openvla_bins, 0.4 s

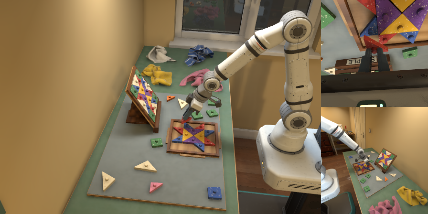R 118 42 1376, -45 68 58, -15 58 -80, 12. Base. Camera 925, 2 -81 -58

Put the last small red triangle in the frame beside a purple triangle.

126 171 72 128 128 128 18 128 128 128
